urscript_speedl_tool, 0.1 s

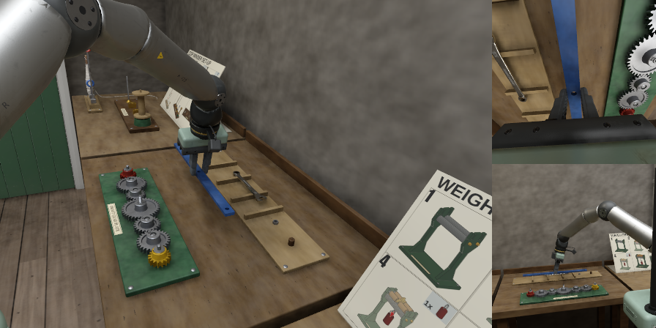R -93 402 779, -11 96 24, -90 0 -44, 22. Base. Camera 496, 3 44 90, 100 -7 0

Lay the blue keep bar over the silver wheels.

speedl(in_tool([0.036, 0.218, -0.012, 0.00, 0.00, 0.00]), a=5)
rq_move(255)
set_base([0.000, 0.000, 0.00])
